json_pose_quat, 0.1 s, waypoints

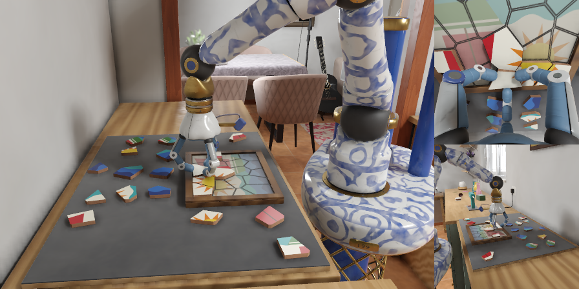R 257 -335 36, -1 0 -100, 99 -12 -1, 33, tips 0 -26 133, 21 12 133, -20 13 133. Base. Camera 941 0 407, -85 -37 -37, -39 92 0
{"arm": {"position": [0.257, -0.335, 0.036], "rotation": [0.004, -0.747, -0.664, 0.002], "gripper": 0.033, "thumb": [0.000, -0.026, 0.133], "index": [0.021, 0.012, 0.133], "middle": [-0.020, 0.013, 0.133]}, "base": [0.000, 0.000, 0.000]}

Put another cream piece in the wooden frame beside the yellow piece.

{"arm": {"position": [0.257, -0.335, 0.033], "rotation": [0.003, -0.748, -0.663, 0.000], "gripper": 0.019, "thumb": [0.000, -0.021, 0.130], "index": [0.014, 0.007, 0.129], "middle": [-0.013, 0.007, 0.128]}}
